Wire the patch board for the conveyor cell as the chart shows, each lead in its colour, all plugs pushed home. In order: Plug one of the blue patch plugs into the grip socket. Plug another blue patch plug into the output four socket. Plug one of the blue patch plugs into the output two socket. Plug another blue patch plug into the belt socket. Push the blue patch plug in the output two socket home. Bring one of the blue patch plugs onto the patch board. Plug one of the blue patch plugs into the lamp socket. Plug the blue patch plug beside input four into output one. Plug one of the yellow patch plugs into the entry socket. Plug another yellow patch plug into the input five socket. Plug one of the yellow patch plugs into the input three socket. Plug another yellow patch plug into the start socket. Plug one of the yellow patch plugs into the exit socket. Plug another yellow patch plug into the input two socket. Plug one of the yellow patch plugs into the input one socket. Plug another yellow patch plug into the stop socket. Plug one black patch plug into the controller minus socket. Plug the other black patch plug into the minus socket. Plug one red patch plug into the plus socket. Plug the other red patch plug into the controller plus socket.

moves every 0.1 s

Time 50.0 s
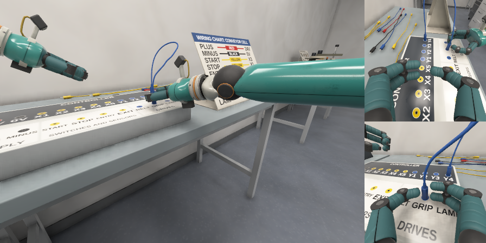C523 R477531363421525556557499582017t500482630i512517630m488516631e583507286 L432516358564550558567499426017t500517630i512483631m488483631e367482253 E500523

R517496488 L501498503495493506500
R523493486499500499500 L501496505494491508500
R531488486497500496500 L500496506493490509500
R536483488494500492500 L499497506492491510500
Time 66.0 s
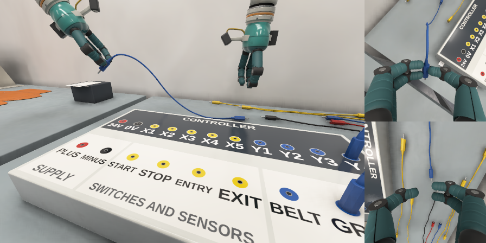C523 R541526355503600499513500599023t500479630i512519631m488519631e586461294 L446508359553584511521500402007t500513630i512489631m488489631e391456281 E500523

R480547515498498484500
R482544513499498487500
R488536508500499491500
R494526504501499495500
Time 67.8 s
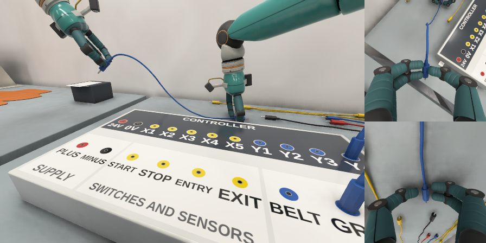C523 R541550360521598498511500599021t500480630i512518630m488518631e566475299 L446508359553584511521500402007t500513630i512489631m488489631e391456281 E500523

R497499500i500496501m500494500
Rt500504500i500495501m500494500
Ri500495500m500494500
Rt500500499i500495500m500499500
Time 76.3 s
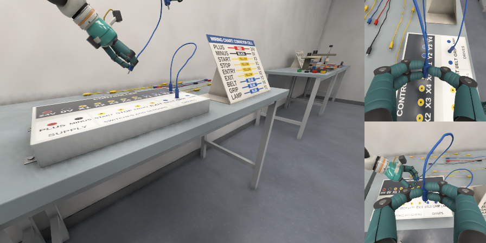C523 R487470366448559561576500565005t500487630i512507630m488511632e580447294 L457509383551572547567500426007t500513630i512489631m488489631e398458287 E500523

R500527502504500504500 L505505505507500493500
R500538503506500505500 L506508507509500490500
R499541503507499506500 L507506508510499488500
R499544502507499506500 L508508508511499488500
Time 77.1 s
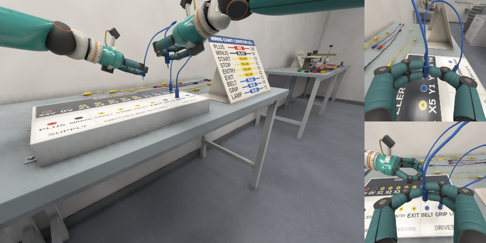C523 R486505369439537570575499566005t500487630i512507630m488511632e588477294 L465515391569534564568500427007t500513630i512489631m488489631e395483284 E500523

R499544503508500506500 L508510509510499489500
R498541506506500505500e492556486 L507512510508499491500
R496535508505500504500 L508513510506499494500
R494528508 L508514508503500496500
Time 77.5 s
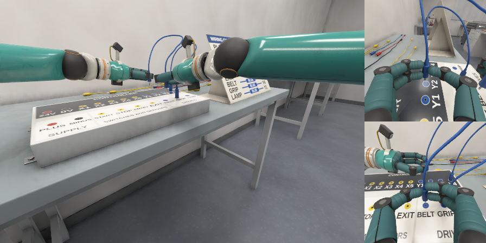C523 R485523371436527572575499566005t500487630i512507630m488511632e584501288 L468520395572518567569500427007t500514630i512489631m488489631e403500284 E500523

R493519508501500501500 L507512506501500498500
R495509505 L504507504
hold
hold
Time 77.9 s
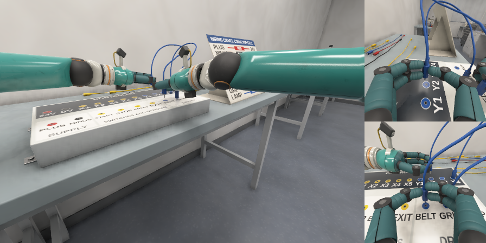C523 R483526373436526572575499566005t500487630i512507630m488511632e581506288 L470523396572517567569499427007t500514630i512489631m488489631e408504285 E500523

hold
R502501498502500500500
R503502496503500499500
R501505497
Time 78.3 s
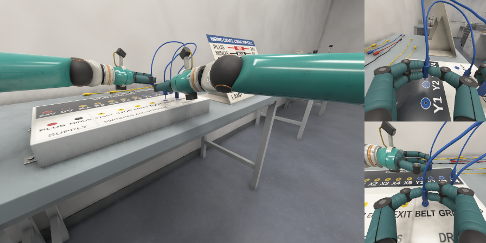C523 R484527372436524573575497566005t500487630i512507630m488511632e581507287 L470523396572517567569499427007t500514630i512489631m488489631e408504285 E500523

R498506501
R497507502
R499504501
R500504500
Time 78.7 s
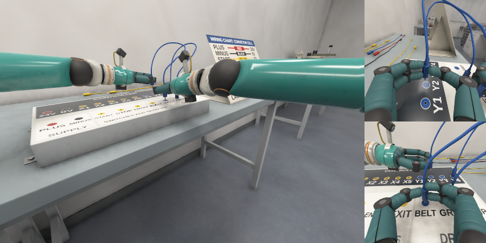C523 R483529372436524573575497566005t500487630i512507630m488511632e580509286 L470523396572517567569499427007t500514630i512489631m488489631e408504285 E500523

R500504500
R500503500
hold
hold
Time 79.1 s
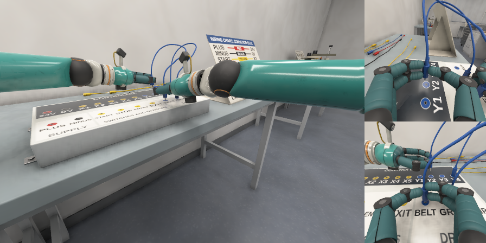C523 R483529372436524573575497566005t500487630i512507630m488511632e580509286 L470523396572517567569499427007t500514630i512489631m488489631e408504285 E500523

L500501499
L501503499501500500500
L500505499
L501505498
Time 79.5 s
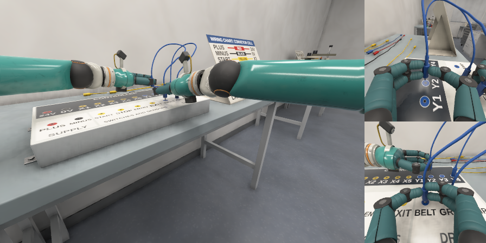C523 R483529372436524573575497566005t500487630i512507630m488511632e580509286 L470524396572517568569500427007t500514630i512489631m488489631e408505284 E500523

L500505498
L500505499
L501504500
L502504501
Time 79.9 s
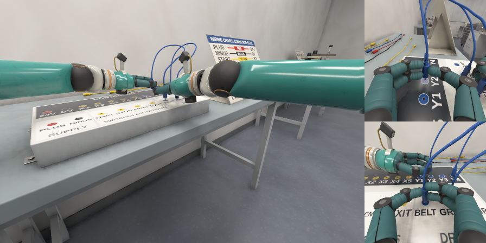C523 R483529372436524573575497566005t500487630i512507630m488511632e580509286 L470526395572517568569500427007t500514630i512489631m488489631e408506284 E500523

L502504502
L502504502
L502503502
L501503501
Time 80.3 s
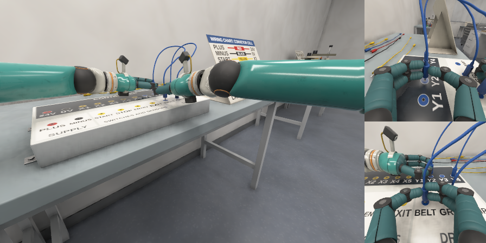C523 R483529372436524573575497566005t500487630i512507630m488511632e580509286 L471528396572517568569500427007t500514630i512489631m488489631e410507284 E500523

L501503501
L502504502
R500500500 L500500500
hold
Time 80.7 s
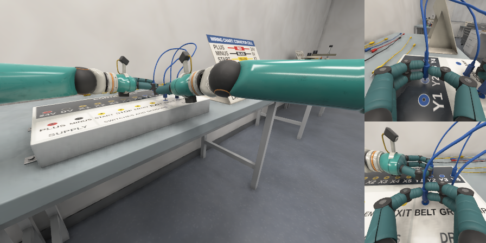C523 R483529372436524573575497566005t500487630i512507630m488511632e580509286 L471528396572517568569500427007t500514630i512489631m488489631e411507284 E500523

hold
hold
hold
hold
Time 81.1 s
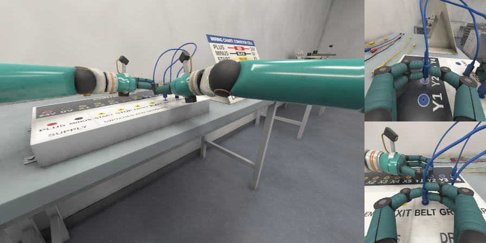C523 R483529372436524573575497566005t500487630i512507630m488511632e580509286 L471528396572517568569500427007t500514630i512489631m488489631e411507284 E500523

hold
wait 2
R500501500
R500502500 L500502500501500501500
R500503500 L500504500
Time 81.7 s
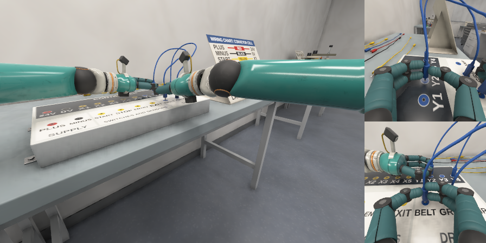C523 R483529372436524573575497566005t500487630i512507630m488511632e580509286 L471528396572517568569501427007t500514630i512489631m488489631e411507284 E500523

R500504500 L500506500
R500505500 L500507500
R500506500 L500508500
R500508500 L500509500
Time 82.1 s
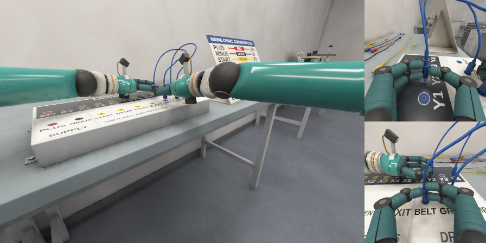C523 R483530372436524573575497566005t500487630i512507630m488511632e580510286 L472530396572516568569501427007t500514630i512489631m488489631e412508284 E500523

R500508500 L500507500
R500510500 L500507500
R500512501 L500508501
R501513501
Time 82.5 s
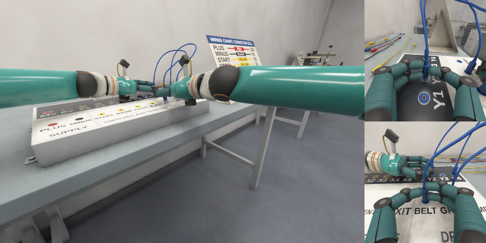C523 R483531373436523573575496566005t500487630i512507630m488511632e579511286 L471530396572516568569501427007t500514630i512489631m488489631e413509285 E500523

R501513501 L500508500
R500511501
hold
hold
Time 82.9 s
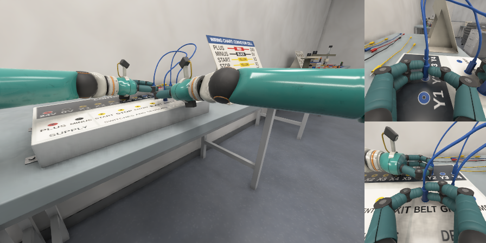C523 R483532373436523573575497566005t500487630i512507630m488511632e579512285 L471530396572516568569501427007t500514630i512489631m488489631e413509285 E500523

R500506500
R500502500
hold
hold
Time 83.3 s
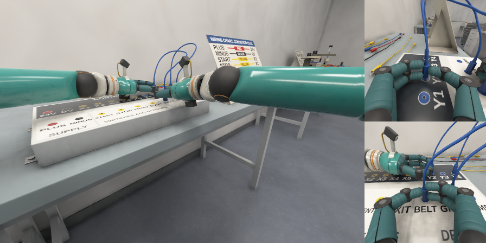C523 R483531372436524573575497566005t500487630i512507630m488511632e580511285 L472530396572516568568501427007t500514630i512489631m488489631e413509284 E500523

L500505500t500485490i500511494m500513492
L500502500t500495497i500504498m500505498
Lt500501500i500499500m500499500
L501502500t500502500i500498500m500498500
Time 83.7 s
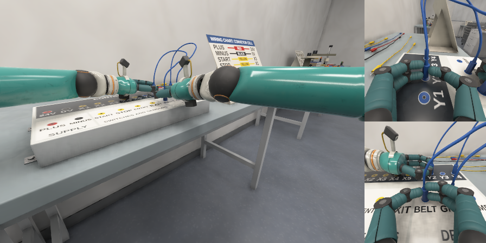C523 R483531372436524573575497566005t500487630i512507630m488511632e580511285 L471530396572517568569501427008t500514630i512489631m488489631e412508284 E500523

Lt500504500i500496500m500496500
L501501501t500505500i500495500m500495500
L501498501499500500500t500503500i500495500
L501496502498500501500i500497500
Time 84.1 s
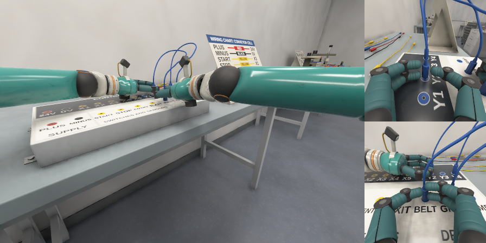C523 R483531372436524573575497566005t500487630i512507630m488511632e580511285 L472530396572517568569501427017t500518630i512484631m488485631e412508284 E500523

L501496502498500502500
L501497502498500502500t500499500
L500498501
hold
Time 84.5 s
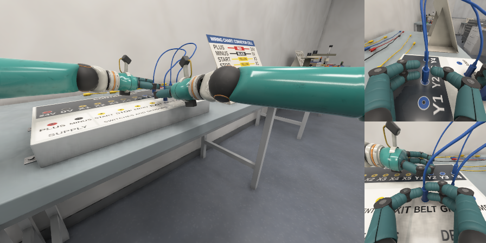C523 R483531372436524573575497566005t500487630i512507630m488511632e580511285 L472528397571520567569501427017t500518630i512483631m488484631e411505285 E500523

L500501500
hold
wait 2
Lt500495500i500505500m500505500
hold
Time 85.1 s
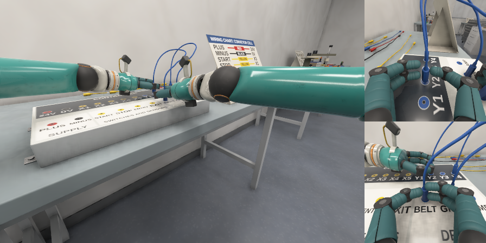C523 R483531372436524573575497566005t500487630i512507630m488511632e580511285 L472528397571521567568501427013t500516630i512485631m488485631e411505285 E500523

Lt500495500i500505500m500505500
Lt500501500i500506500m500501500
Lt500502499i500506499
Li500506500
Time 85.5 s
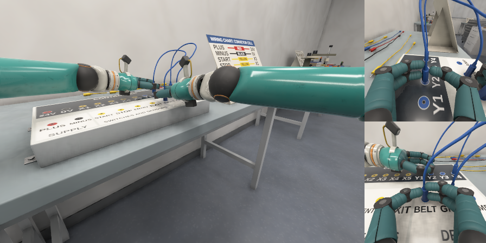C523 R483531372436524573575497566005t500487630i512507630m488511632e580511285 L472528397571521567569501427010t500516630i512491631m488487631e411505285 E500523

Lt500499499i500500499m500501499
Lt500491495i500504497m500507496
Lt500484490i500510492m500512493
Lt500480487i500515491m500516491
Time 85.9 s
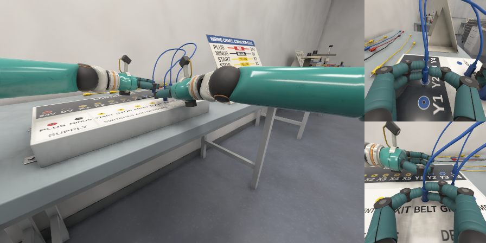C523 R483531372436524573575497566005t500487630i512507630m488511632e580511285 L472528397571521567568501427006t500513628i512492630m488489630e411505285 E500523

Lt500482488
hold
hold
Li500515491
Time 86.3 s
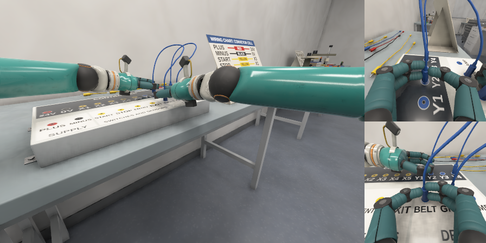C523 R483531372436524573575497566005t500487630i512507630m488511632e580511285 L472528397571521567569501427005t500513628i512492630m488489630e411505285 E500523

hold
hold
hold
hold
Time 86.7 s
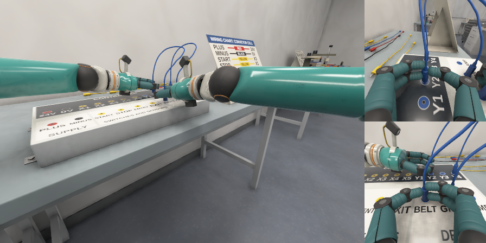C523 R483531372436524573575497566005t500487630i512507630m488511632e580511285 L472528397571521567569501427005t500513628i512492630m488489630e411505285 E500523

L500502500
L500503500
L500506500
L500508500
L500510500
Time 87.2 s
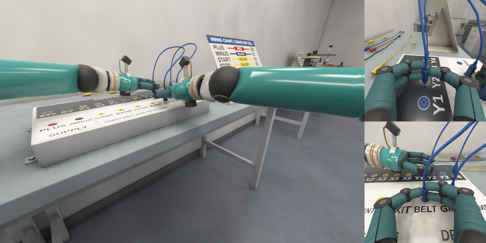C523 R483531372436524573575497566005t500487630i512507630m488511632e580512285 L472529397571520567569501427005t500512628i512492630m488489630e412506286 E500523

L500513500
L499515500
L499515499
L499512500
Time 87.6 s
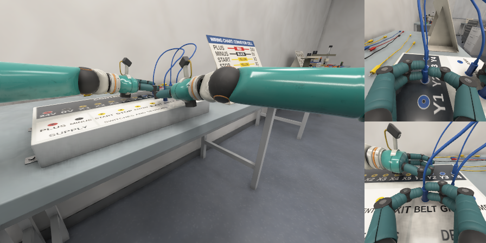C523 R483531372436524573575497566005t500487630i512507630m488511632e580512285 L472530397571520567568501427005t500512628i512492630m488489630e413506286 E500523

R500502500
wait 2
R500499500t500519486i500486491m500482488 L500506500t500484489i500514491
R500498500t500512491i500494495m500489492 L501501500t500490494i500507495m500508495
R500497500t500501497i500504499m500500497 L501500500t500500499i500497499m500499499
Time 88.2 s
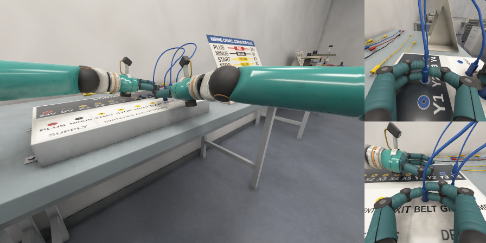C523 R483531372436524573575497566005t500487630i512507630m488511632e580511285 L473529397571521567569501427005t500513628i512492630m488489630e412506286 E500523

Rt500495499i500509500m500505498 L500500500t500505502i500492501m500495501
R500497499t500494500i500509501m500506499 Lt500505502i500491501m500495501
Rm500506500 L500499500t500505502m500496501
R501500499t500498500m500503500 L500499499i500497500
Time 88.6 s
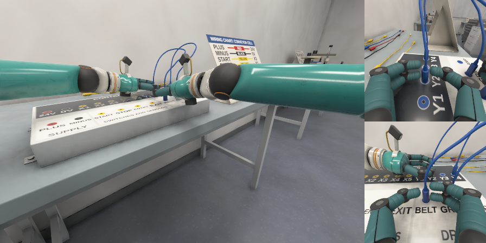C523 R483530372436524573575497566017t500482630i512516630m488516630e580511285 L473529397571521567568501427017t500517630i512484631m488484630e412506285 E500523

R502500498i500501500 L498500498t500501500m500499500
R505500495m500499500 L494500495t500499500
R508500492i500499500 L492498492m500501500
R511497488 L488496489
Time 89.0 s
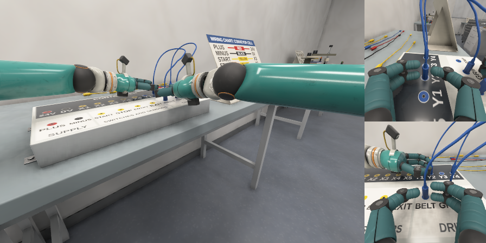C523 R485530370436524573575497566018t500482629i512517630m488517630e583511284 L470529395571521567569501427018t500518630i512483631m488483631e408506284 E500523

R513493484 L485493486
R516484481e524491494 L482483483
R518474480e528482496 L480474481e463479487
R519469481498500498500 L477468483498499501500e463467488
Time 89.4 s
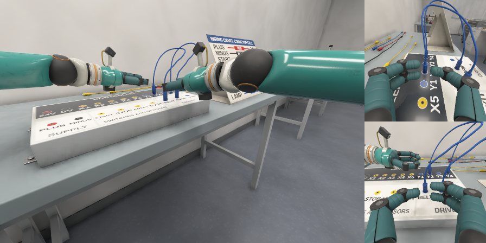C523 R492522362437524573575497566017t500482629i512516630m488516630e594508281 L462522388571521567569501428017t500518630i512483631m488484630e394501278 E500523

R520468485495500496500 L475469487496497503500
R523473490491499492500 L470477493493493507500
R527482495486499488500 L464488498489490509500
R530486499483500485500 L460493498487489509500
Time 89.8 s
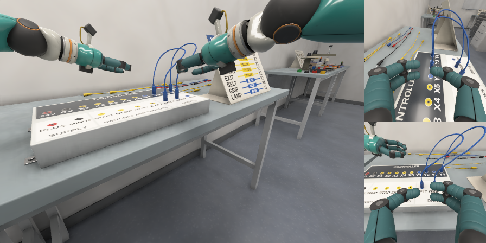C523 R503511357440541569574497567017t500482629i512516630m488516630e604485283 L448512384561534572576500435017t500518630i512483631m488484630e382479275 E500523

R531488500481500484500 L460497494485489509500
R531488500481500484500 L460498487485491509500e496445492
R531488500481501484500 L461498480484494509500e495455487
R530489500480500484500 L461499475483497510500e492471484
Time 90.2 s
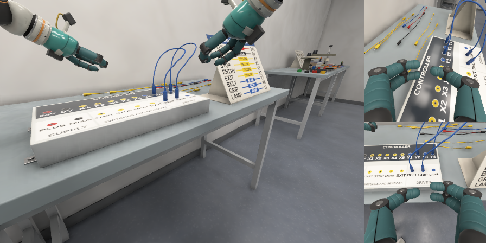C523 R518507357455571554575497566017t500482629i512516630m488516630e605462284 L430510378545556569584498446017t500518630i512483631m488484630e379455270 E500523

R529489500480500484500 L460499474483501510500e491484485
R529489499481499484500 L460500475483505509500e492493489
R531489499483497485500 L461498476484509509500e496496494
R536489500488492489500 L462499476484513510500e500498498
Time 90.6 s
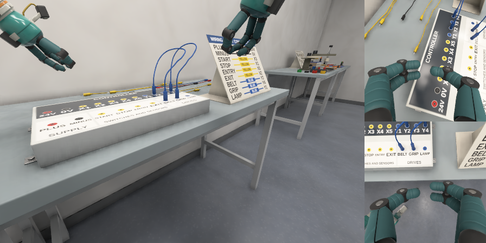C523 R532502356473591531573498569017t500482629i512516630m488516630e600454286 L412510366539577550582496442017t500518630i512483631m488484630e376451265 E500523

R541487500492487492500 L464499476485516510500e504499505
R547487499496481495500 L467500478486518510500
R550484500499476499500 L469498480488519511500
R551485500500475500500 L471499480489520511500
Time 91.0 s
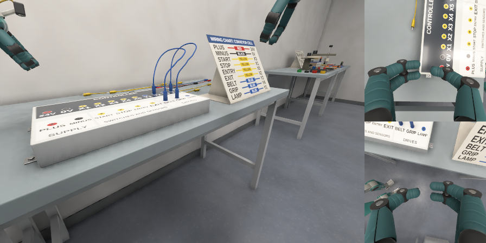C523 R552496356474595517551499586017t500482629i512516630m488516630e604452283 L397510355535591523566493425017t500518630i512483631m488484630e378451267 E500523

R550486500500476500500 L473500482490520510500
R543488500500478499500 L476500485492518509500
R534490500500482499500 L481500488494515508500
R519494499500490500500 L490500493497509505500
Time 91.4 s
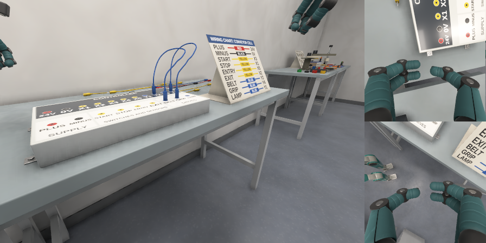C523 R571490355470595507521499598017t500482629i512516630m488516630e606452281 L386509348526597503545491411017t500518630i512483631m488484630e381451271 E500523

hold
hold
R500501501500500499500
hold
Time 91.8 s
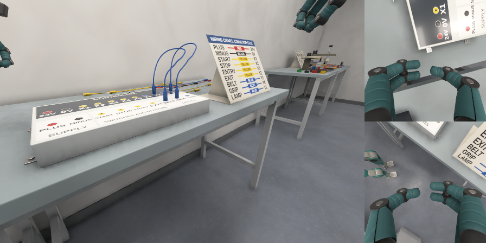C523 R573490355470595507518499598017t500482629i512516630m488516630e606452281 L385509347524597502543491410017t500518630i512483631m488484630e382451272 E500523

R500500500
hold
hold
hold
R499500500
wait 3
B501499500
